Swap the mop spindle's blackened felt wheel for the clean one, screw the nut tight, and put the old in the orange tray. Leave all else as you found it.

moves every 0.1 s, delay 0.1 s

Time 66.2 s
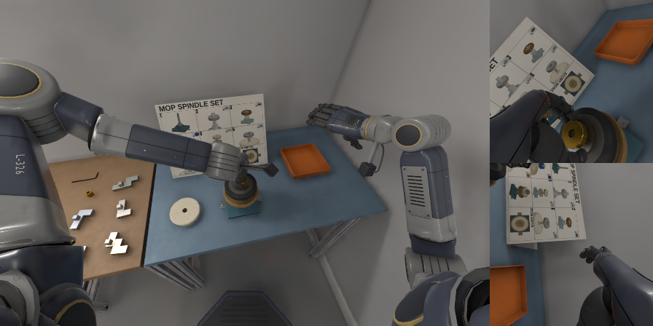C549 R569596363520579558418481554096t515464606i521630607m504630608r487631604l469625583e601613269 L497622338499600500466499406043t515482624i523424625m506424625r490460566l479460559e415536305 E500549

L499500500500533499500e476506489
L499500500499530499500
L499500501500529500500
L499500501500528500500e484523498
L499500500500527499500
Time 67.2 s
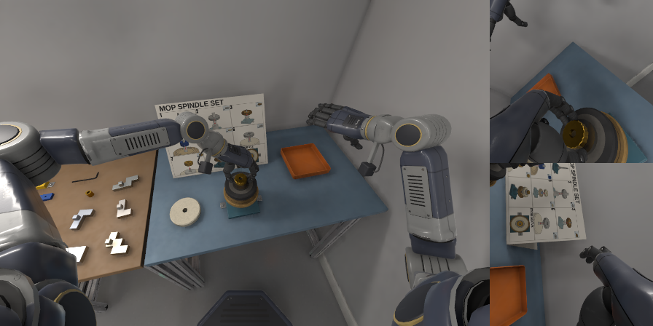C549 R569596363520579558418481554096t515464606i521630607m504630608r487631604l469625583e601613270 L497622338500600499400500500043t515482624i523424625m506424625r490460566l478461560e406563304 E500549

L501500499501549500500e537513521
L500500499500550501500
L499499499500551501500e551501521
L499500499501551500500
L500500499501545500500t500495500i500505500m500505500e548495513
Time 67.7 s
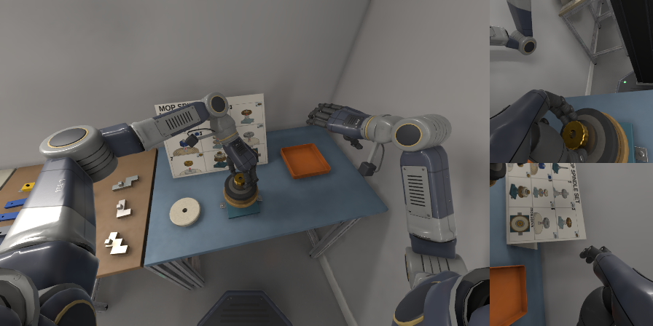C549 R569596363520579558418481554096t515464606i521630607m504630608r487631604l469625583e600613269 L497622338501600499441501581043t515482624i523424625m506424625r490460566l478461560e428567314 E500549

L500499499500535501500
L499498499501522501500t500501500i500505500m500505500
L499499499501509501500i500505500m500505500
L498500499501502501500t500492499i500504499m500503499
Lt502474494i499511497m500509496r500500498l501499498
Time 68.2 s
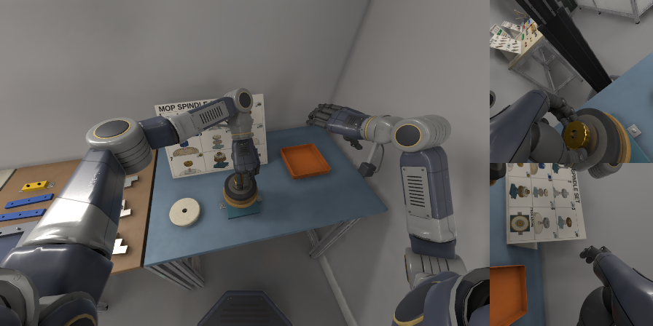C549 R569596363520579558418481554096t515464606i521630607m504630608r487631604l469625583e600613269 L497622338501600499482501598037t515482624i524430626m506431625r490460566l478461560e439566316 E500549

Lt504460486i498518494m500516493r500500497
Lt505458483i498521493m499518492l501500497
L498499499500498500500i497522493m499519493r500500497l501500497
L498499498500489500500t504461485i497522493r500500497
L498500498501478500500t504465488i497520494m500516494r500500497l500500498e479500497
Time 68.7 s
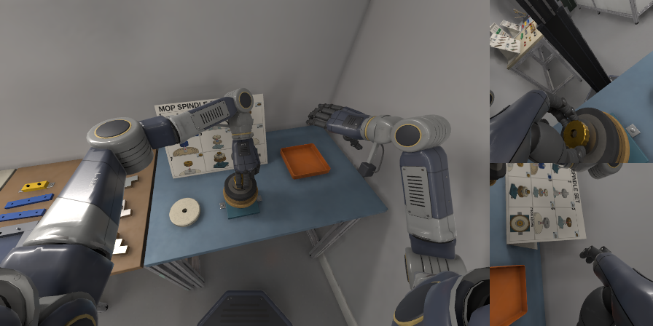C549 R569596363520579558418481554096t515464606i521630607m504630608r487631604l469625583e600613269 L497622338500600499479501598032t514478624i524430625m505432625r490460562l479461556e436566316 E500549

L498500499501465500500t504469490i498516496m500514495r500500497l500500498
L498500499500455500500t505472492i499514497m500511496l500500498e456504488
L498500499500450500500t505476494i499512497m500510497r500499497l500499498
L498500499500448500500t505479495i499511497m500508497l500499498e454499481
L498500499500448499500t505482496
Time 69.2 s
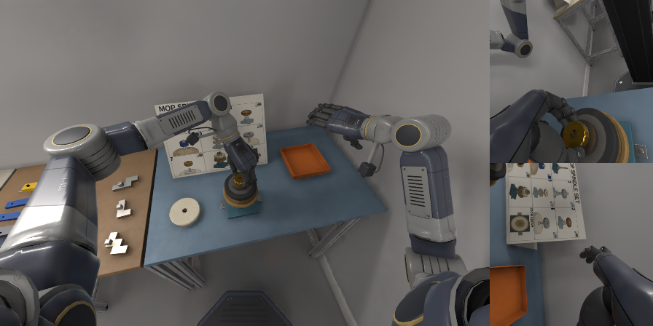C549 R569596363520579558418481554096t515464606i521630607m504630608r487631604l469625583e600613269 L497622338499600500417499556032t513478624i524430625m506431625r490460558l479460553e414566309 E500549

L498500498501450499500i498510498r499499499l500499499e464484480
L499500498501455500500t505479495i498512497m500510497l500499499e475470484
L499500498500459500500t505474493i498514496m500512496r500499499e487461489
L499500498500463499500t505472492i498516496m500513496r500498499e499454493
L499500497500468499500
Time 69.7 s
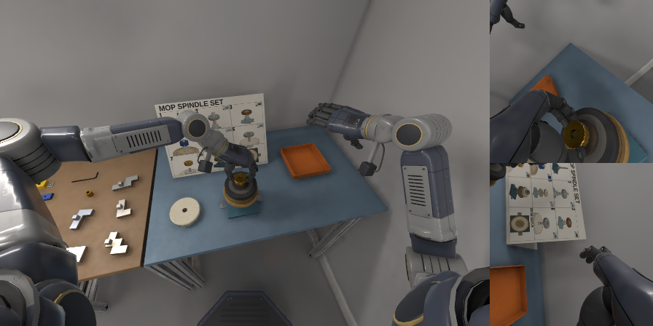C549 R569596363520579558418481554096t515464606i521630607m504630608r487631604l469625583e601613269 L497622338500600500403499474033t514478624i524430625m506431625r490458556l478459551e403549301 E500549

L499500497500472500500e514459498
L499500497500474500500t505473492e512475500
L500501496500473500500i498515496m499512496e507498504
L500501496500470501500t505475493e504519509
L500500497500467500500i499514496e508522512
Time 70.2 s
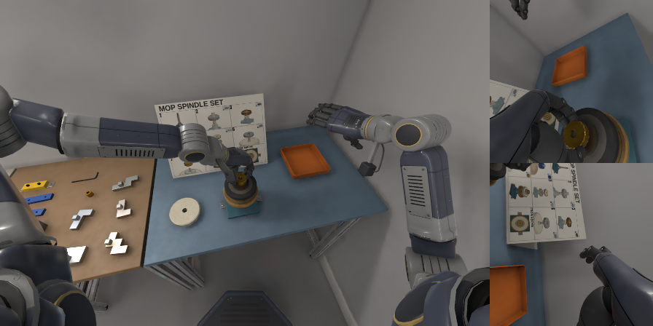C549 R569596363520579558418481554096t515464606i521630607m504630608r487631604l469625583e601613269 L496622338500600500430500429032t514478624i523430626m505431625r490457556l478459551e407541302 E500549

L500500498500462500500t505476493m500511496
L501500497500456500500e534508520
L501500497501451500500
L502500498501449500500e550506521
L502500498500449501500
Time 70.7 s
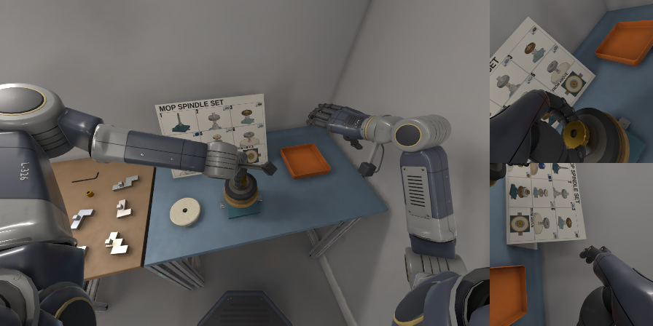C549 R569596363520579558418481554096t515464606i521630607m504630608r487631604l469625583e601613269 L496622338501600500503500400032t515478624i524430625m505431625r490457556l478459551e424546312 E500549

L502499498500449501500e549511514
L502500498500449500500t505474492i498515496m500511496
L501500498500449500500e544502505
L501500498499449500500e545482499
L501500499500449500500e542480496
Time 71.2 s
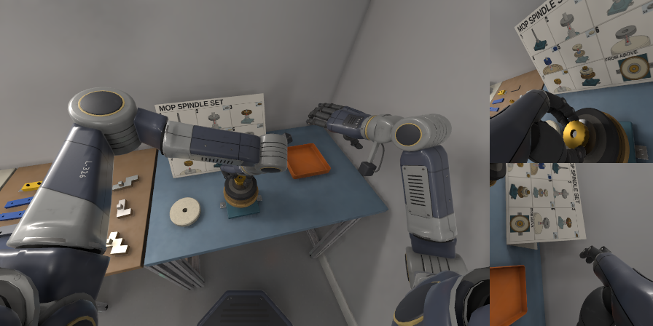C549 R569596363520579558418481554096t515464606i521630607m504630608r487631604l469625583e601613270 L496622338500600500584500445032t515478624i524430625m505432625r490457556l478459551e448547316 E500549

L501499499500454500500e533489496
L501499500500464500500t505473492e523494496
L501499500500476500500t503485497i499509498m500507498e515496497
Lt500499500i500501500m500501500
L500499500500499499500t500501500i500499500m500499500
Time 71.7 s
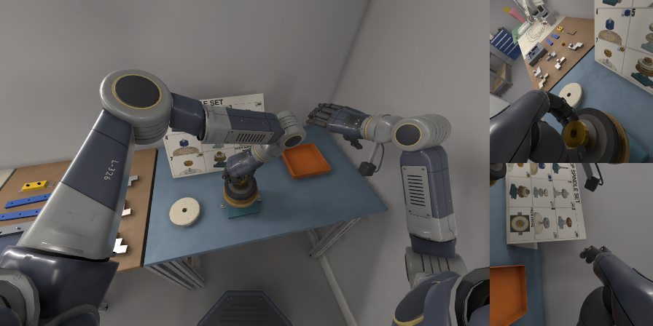C549 R569596363520579558418481554096t515464606i521630607m504630608r487631604l469625583e600613270 L496622338499600500600501508033t515478624i524430625m505431625r490457556l478459551e458543314 E500549

L500500500500502499500t500502500i500498500m500498500
L501500500501507500500t500503500i500497500m500497500
L500500499501516500500t501504500i500496500m500495500r500501502l500501501
L499499499500528500500t500503500i499496500m501495500r500503503l500501503e494487497
L499499499500540500500t500501500i499498500r500502506
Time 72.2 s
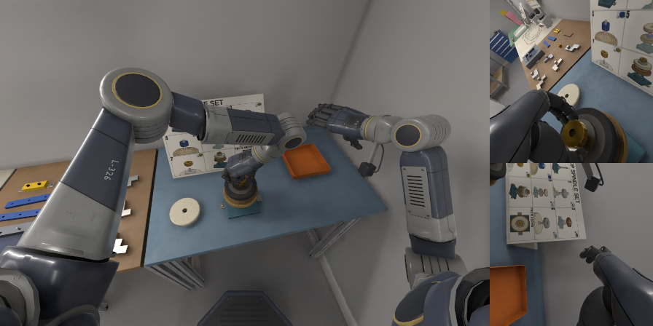C549 R569596363520579558418481554096t515464606i521630607m504630608r487631604l469625583e600613269 L497622338500600500600500490043t515483624i524425626m505425625r490458557l478459552e456540313 E500549

L499499498500547500500m501499500r500500505l501501505
L499499498500550500500r500500503e470490498
L498499499500550500500r500500502l500500503e460500500
L499500499500550500500r500500502l500500502
L499500499500550499500r500500502
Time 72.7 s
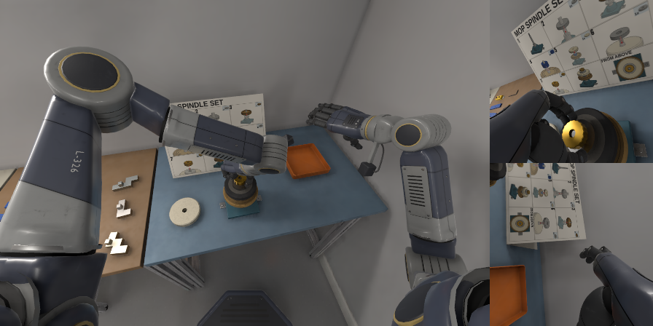C549 R569596363520579559418481554096t515464606i521630607m504630608r487631604l469625583e600613270 L496622338500600500554500416045t515483624i523423626m507423625r490459563l478460557e439535312 E500549

L499500499500550500500r500500502e448506491
L499499499500549500500l501500501
L499499499500549499500r500501501
L498499499500546499500e462496481
L498500499500539499500l500501501
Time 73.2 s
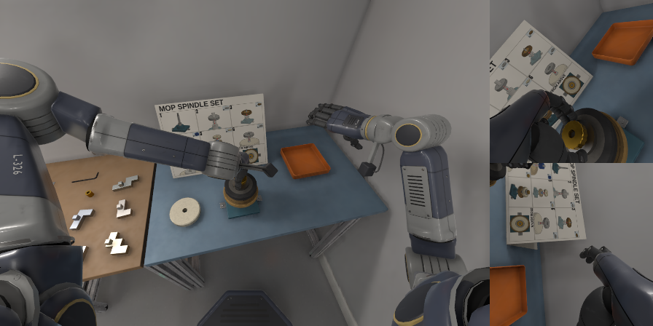C549 R569596363520579558418481554096t515464606i521630607m504630608r487631604l469625583e601613269 L497622338499600500463499407045t515483624i523423626m507423625r490460566l479460559e414536304 E500549

L499500500500532500500e480505490
L500500501499530500500e482513494
L499500501499528499500
L499499501500527499500
L499500499501527500500
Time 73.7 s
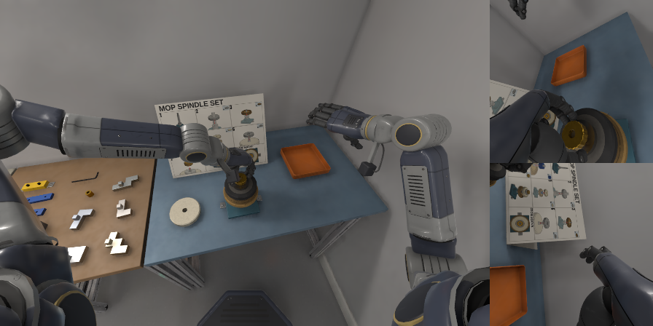C549 R569596363520579558418481554096t515464606i521630607m504630608r487631604l469625583e601612270 L497621338500600499417499444045t515483624i523423626m507423625r490460566l479461560e405542301 E500549

L499500499501530500500
L499500499500534500500
L500500499500537500500
L500500499500542500500e518532513
L500500499500547500500
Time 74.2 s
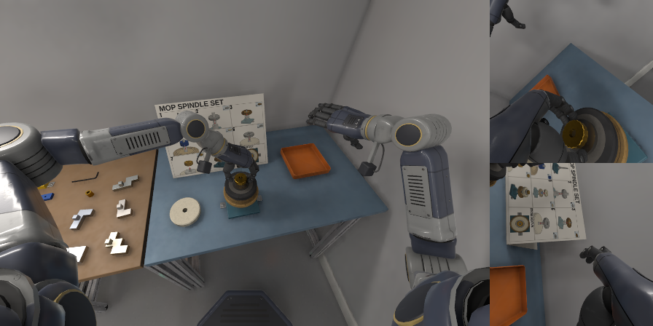C549 R569596363520579558418481554096t515464606i521630607m504630608r487631604l469625583e601612269 L497622338500600500400500503045t515483624i523423626m507423625r490460566l479461560e406563304 E500549

L500499498500550500500e538510521
L500500498500551500500
L500499499501551501500
L500499499501550501500t500498500i500502500m500502500e554494518
L500499499501543501500t500495500i500506500m500505500
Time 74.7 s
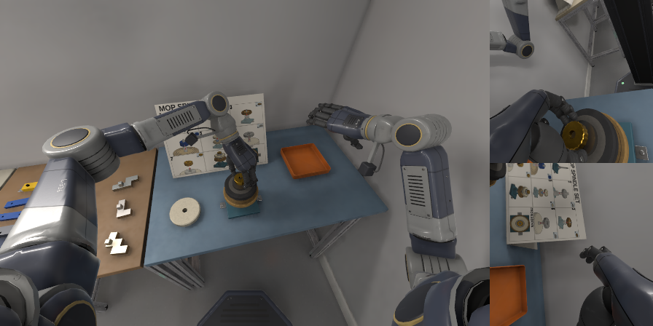C549 R569596363520579558418481554096t515464606i521630607m504630608r487631604l469625583e601612269 L497621337501600499444501583045t515483624i523423626m507424625r490460566l479461560e429566314 E500549

L500499500501532501500m500505500
L499499499501519501500t500501500i500506500m500505500
L499499499501508501500t500501500i500505500m500505500
Lt501488498i500506499m500504499l500499499
Lt502471493i499513496m499511496r500500498l501500498
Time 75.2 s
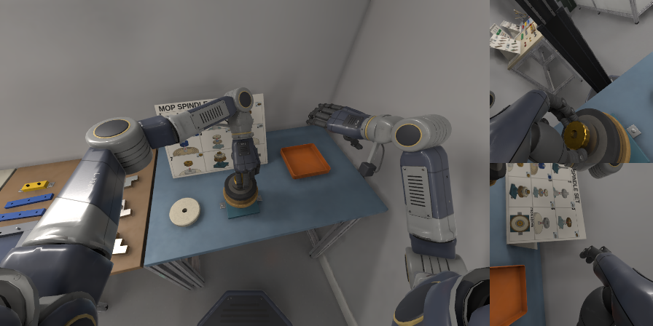C549 R569596363520579558418481554096t515464606i521630607m504630608r487631604l469625583e600613269 L497621338500600499483501598037t515482624i524430626m507431625r490460566l479461560e439565316 E500549

L498500500t504458484i498520493m499518492r500500497l501500497
Lt504461485r500500497l501500497
Lt504465487r500500497
L497500499t504473492i498516495m500513495r500500497l501500497
Lt503478494i498513497m500511496r500500497
